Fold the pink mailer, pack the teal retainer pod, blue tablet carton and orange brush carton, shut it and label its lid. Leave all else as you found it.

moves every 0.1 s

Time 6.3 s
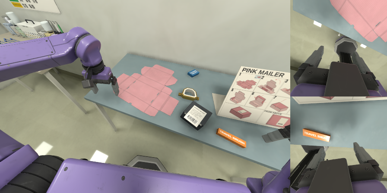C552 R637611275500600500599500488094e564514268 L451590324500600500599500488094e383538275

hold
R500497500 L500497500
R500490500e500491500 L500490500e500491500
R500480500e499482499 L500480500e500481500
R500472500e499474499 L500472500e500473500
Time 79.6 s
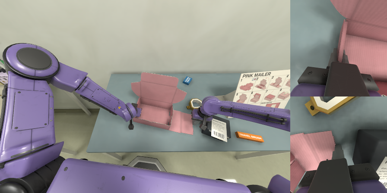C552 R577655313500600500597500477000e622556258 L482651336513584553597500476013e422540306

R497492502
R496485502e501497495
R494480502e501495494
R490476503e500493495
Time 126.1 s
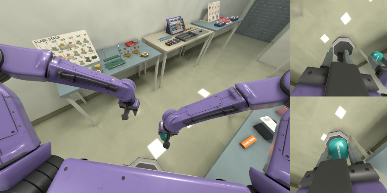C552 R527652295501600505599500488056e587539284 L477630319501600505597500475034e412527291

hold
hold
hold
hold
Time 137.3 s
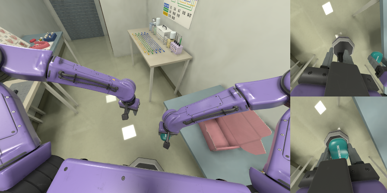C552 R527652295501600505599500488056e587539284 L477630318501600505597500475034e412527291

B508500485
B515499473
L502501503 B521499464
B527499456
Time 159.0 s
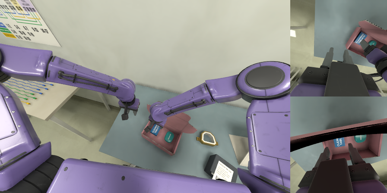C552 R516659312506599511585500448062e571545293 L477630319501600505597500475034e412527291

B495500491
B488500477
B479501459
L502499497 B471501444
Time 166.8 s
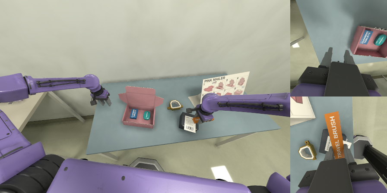C552 R581652317514599502519500402033e608539266 L428647344509600498599491486040e383549285

R424505496499477502500e467499534
R424507496499477503500e464502535
R424507496499477503500e462503534
R424507496499476503500e459507534
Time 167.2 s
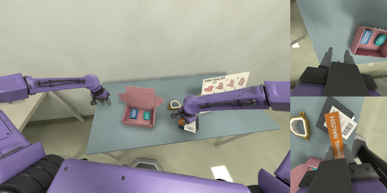C552 R557654315511599504544499410033e597538278 L428647344509600499599491486040e383549285

R424508499499476502500e457510533
R424508502500475502500e456514531
R424507506500474502500e454517529
R424507509500472502500e454519526
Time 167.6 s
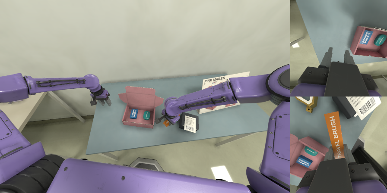C552 R532656315508599506567499425033e582542288 L429647344509600498599491486040e383549285

R425506514501471501500e453523524
R426507517501470501500e454525521
R426506521502469501500e454530519
R427506523501469500500e454533516
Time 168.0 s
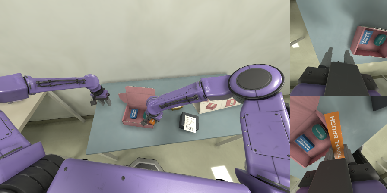C552 R509658321506599509587499451033e567550295 L429647344509600499599491486040e383549285

R428506525502469500500e455534512
R432506524502470500500e456534508
R450504517502478501500
R472502510
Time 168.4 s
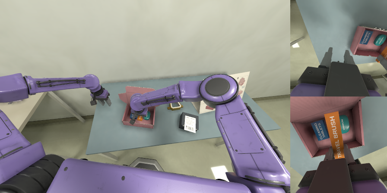C552 R487660328503599511598499482033e553560299 L429647344509600498599491486040e383549285

hold
hold
hold
hold
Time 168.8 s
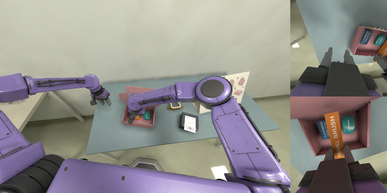C552 R484660329502599512599500486033e551561299 L428646344509600499599491486040e383549285

hold
R502516503
R505531505
R506546506e494530503
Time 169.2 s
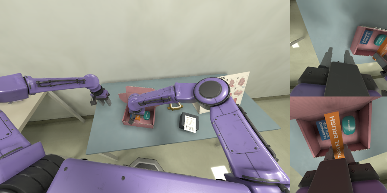C552 R485664330502599512599500486033e550564299 L429647344509600499599491486040e383549285

R504549505e494534502
R502551505e491538501 Le499502499
R501548506e491538499
R501537507
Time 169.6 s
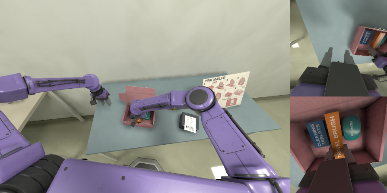C552 R486680331502599512599500486033e547575300 L429646344509600498599491486040e383549285

R501524506
R502512504
R501505502500500500510
R501501501500500500508
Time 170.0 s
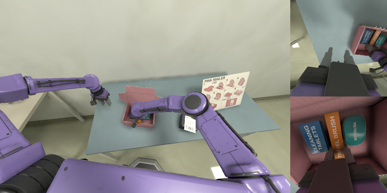C552 R486687333502599512599500486041e546581299 L428647344509600499599491486040e383550285

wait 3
R500500500
hold
hold
R500483500 L502498506494489496500
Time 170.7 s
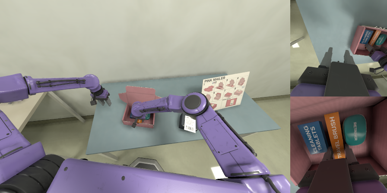C552 R486687333502599512599500486041e546581299 L429647344509600498599491486040e383550285

R500465500 L504497511489478493500
R500450501e512463502 L506496515484468490500
R500447500e513464501 L508495516482465489500
R500446500e514465499 L508494516481464488500
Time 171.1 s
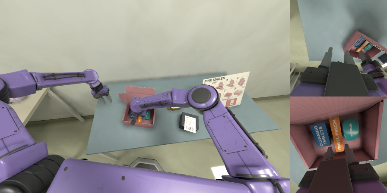C552 R486672333501599512599500486041e549572300 L430646349522597486596482522040e386551290

R503448499e515467498 L508494517481464488500
R522457497498500501500e530470498 L508494517482463488500
R544469496497500502500e548473496 L508494518482463489503
R563478495496500503500e563477493 L509494518482464489500
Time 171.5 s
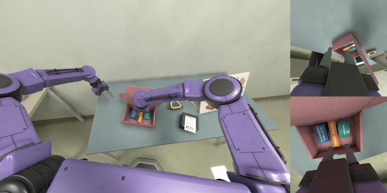C552 R494658333500599511599501486041e558561299 L433644355541589480575479563043e390554294

R571482494496500503500e568481488 L510494519481464489500
R572483493495500503500e571484482 L510493519482464488500
R572483493495500503500e569489477 L508493519482464488500
R571483493495501504500e568493472 L506493520482463488500
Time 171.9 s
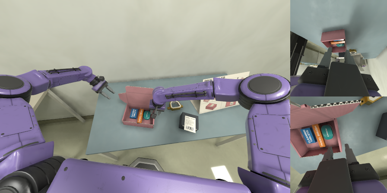C552 R517653331496600507599505486041e580555294 L436641361560578483541488591043e391558297

R569483495494503505500e565497468 L505494519483465489500
R562484499491512509500e557502468 L504495514487475492500
R552485505488522513500e547508471 L503498508
R536488510485531516500e535510477
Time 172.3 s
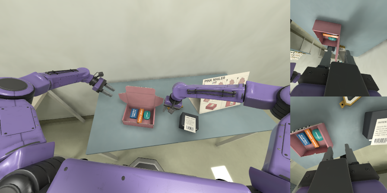C552 R536647331485599499595514471041e600555284 L437640365570570490515500599043e390561297

R523490514484535517500e524513485 L501500501500499500500
R511492516484536516500e515513491
R505492517485536516500
R502493517485536516500
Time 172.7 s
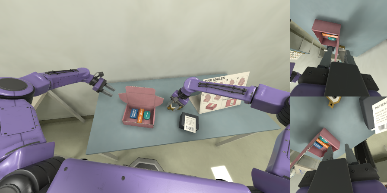C552 R540644336465593491572521433041e607559280 L437640365570571490514499599043e390561297

R500493519486536517500
R499494520486536516500
R498494520486536516503e508512495
R498494520486536516500e508512495
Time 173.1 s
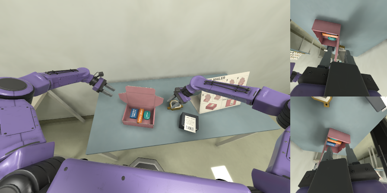C552 R540642343446584495535517408044e609562279 L437640365570571490514499599043e390561297

R498494521486536517500e509513494
R499494522486536517500e509512493
R500494521486534516500e508510493
R500496515490525511500
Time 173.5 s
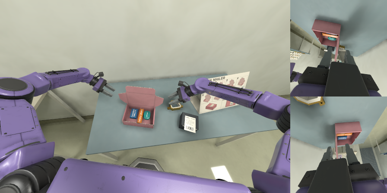C552 R540640349432573507494504400044e611566277 L437640365570571490514499599043e390561297

R500497508
hold
hold
R500500500
R501500500500500500500
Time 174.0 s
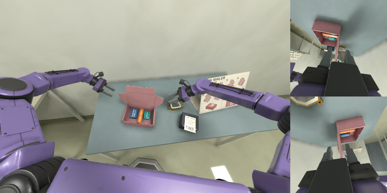C552 R539640351430571510486501401044e612567276 L437640365570571490514499599043e390561297

R495506501 L505505499
R484515503500501500500 L515515498500499500500
R474525505 L524525497
R468530506500501500500 L529531497500498500500
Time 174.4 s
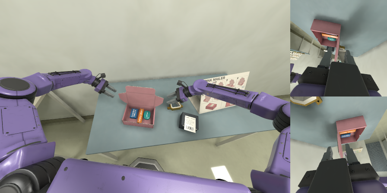C552 R536643352430571511485501401044e610568279 L441643365570571491514499599043e391562299

R470530506500501500500 L527530497
R475525505 L524524497
R480520503501501500495 L520519497500499500495
R483517502 L517516498
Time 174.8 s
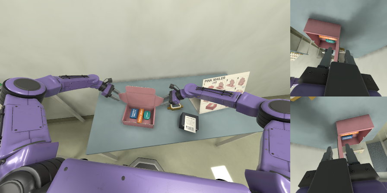C552 R527652353430571511485500401041e604573284 L449652364570571491512500599038e395565301

R487513502500500500495 L513513498500499500495
R492508501500500500495 L508508499
R497503501500500500495 L504504500500500500497
R499500500500500500496
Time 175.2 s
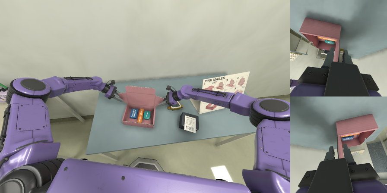C552 R524656354430571511485501401031e601574286 L453656363570571492512500599030e396567303

R500500499500500500495 L500500499500500500495
R500500500500500500495
R500500500500500500495 L500500500500500500495
R500500500500500500495
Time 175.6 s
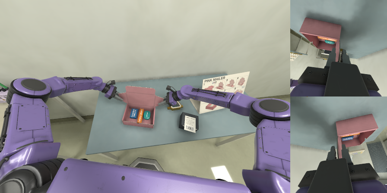C552 R523656354430571511485501401021e601575287 L453656363570571492512500599020e396567303

R500500500500500500495 L500500500500500500495
R500500500500500500495
R500500500500500500495 L500499500500500500495
R500500499500500500495
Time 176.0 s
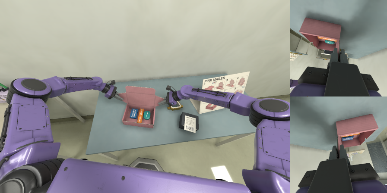C552 R523656354430571511485500401011e601575287 L453656363570571492512500599010e396567303

R500500499500500500497 L500500500500500500497
R500500499500500500497
L500500500501500500497
L500500500
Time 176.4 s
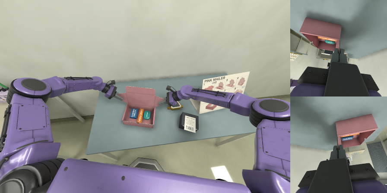C552 R523656354430571511485500401007e601575287 L453656363570571492512500599006e397567303

R500499499501506500497e505497496 L500500498501495500500
R499500496501515500500 L500500495501485500500
R497500492502524500500 L500500492501475499500
R496500490502530500500 L501500489502470499500
